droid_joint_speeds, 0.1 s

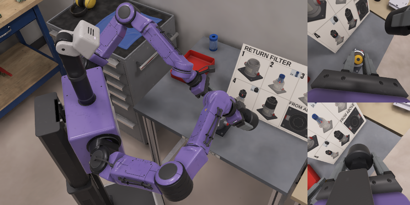R joints 124 47 65 105 63 71 -131, 612 -179 215, 61 7 -79, -8 -99 -15, 76. L joints 129 22 57 107 71 49 51, 558 -14 177, 57 -30 -76, -46 -89 0, 27. Torso joints 770. Base. Camera 183 -886 1269, 8 65 -75, 96 -26 -11

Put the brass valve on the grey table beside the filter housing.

[0.00, 0.00, 0.01, -0.02, 0.02, 0.01, -0.03, 0.29, 0.25, 0.32, -0.27, 0.72, -0.43, -0.07, 0.58, 1.00, -0.008, 0.000, 0.000, 0.00]
